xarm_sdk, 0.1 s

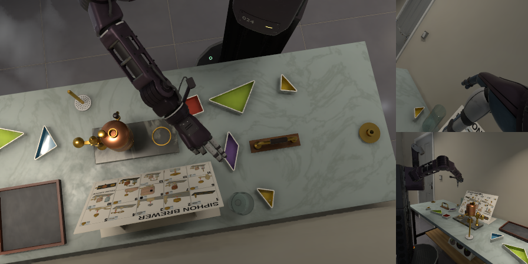R 499 -4 356, 13 48 -87, 46 74 48, 81, tips 13 -10 103, 20 89 104, 6 89 105, -8 34 55, -18 32 50. Base. Camera 632 10 1266, -16 -6 -98, -36 93 0
arm.set_servo_cartesian([499.2, -3.9, 356.4, 151.0, -7.0, 152.0])
arm.set_gripper_position(850)
arm.move_thumb(12.6, -10.3, 103.3)
arm.move_index(20.1, 89.1, 104.3)
arm.move_middle(5.6, 89.5, 105.3)
arm.move_ring(-8.1, 33.7, 55.5)
arm.move_little(-17.9, 32.3, 50.0)
base.move(0.0, 0.0, 0.0)

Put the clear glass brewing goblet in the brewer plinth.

arm.set_servo_cartesian([512.7, 45.7, 368.1, 143.8, -8.9, 147.9])
arm.move_thumb(12.6, -10.3, 103.7)
arm.move_index(20.3, 89.0, 104.3)
arm.move_middle(5.5, 89.6, 105.3)
arm.move_ring(-8.1, 33.7, 54.9)
arm.move_little(-17.5, 32.4, 49.4)
